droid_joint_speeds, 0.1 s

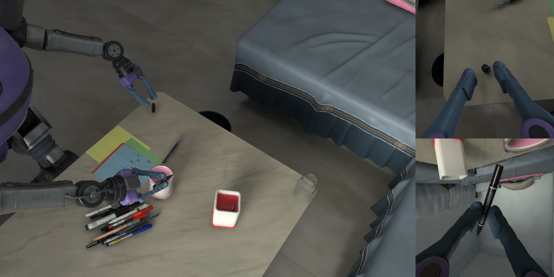R joints 45 -5 -84 46 -4 6 74, 545 198 185, 44 84 -33, -77 54 35, 9. L joints -29 -2 45 93 64 -44 112, 241 499 55, 70 6 -71, 9 -100 1, 27. Torso joints 162. Camera 945 -284 1194, -30 53 -79, 81 58 8

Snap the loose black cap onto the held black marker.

[0.00, 0.00, 0.00, 0.00, 0.00, 0.00, 0.00, 1.00, 0.13, 0.05, -0.04, -0.25, 0.04, 0.09, -0.13, 0.73, 0.000]
